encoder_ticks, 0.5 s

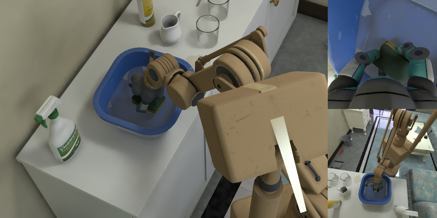R joints -24 51 145 9 64 161, 627 304 76, 34 31 -89, -66 -59 -46, 50, tips 0 -18 121, 39 22 120, -38 22 120. Torso joints 120. Camera -374 420 1509, 54 -10 -84, -29 -95 -8
1769,2625,3702,2147,2775,3877,50,0,-18,121,39,22,120,-38,22,120,120

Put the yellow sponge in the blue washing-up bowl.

1769,2625,3701,2147,2775,3877,102,0,-62,125,54,31,122,-54,31,122,120
